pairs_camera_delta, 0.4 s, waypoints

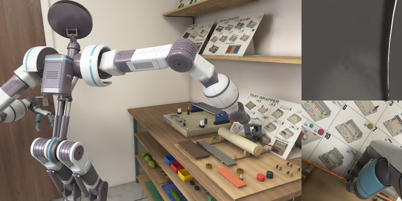R 598 225 1254, 22 93 30, 91 -30 28, 0, tips 22 51 152, 26 71 155, 9 55 80. L -760 203 1564, 19 96 -20, -98 20 7, 93, tips 21 -1 153, 30 -115 154, 6 -115 154. Base. Camera 1397, -2 -97 -24

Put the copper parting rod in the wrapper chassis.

R: position x=-4 y=-68 z=-13 rotation rx=+0.1 ry=-0.1 rz=+0.0 thumb thumb_x=+2 thumb_y=+15 thumb_z=-5 index index_x=+2 index_y=-16 index_z=-7 middle middle_x=+0 middle_y=+0 middle_z=+0 | L: position x=+0 y=+0 z=+0 grip=+1 thumb thumb_x=+0 thumb_y=+0 thumb_z=+0 index index_x=+0 index_y=+0 index_z=+0 middle middle_x=+0 middle_y=+0 middle_z=+0 | base forward=+0 left=+0 turn_left=+0.0
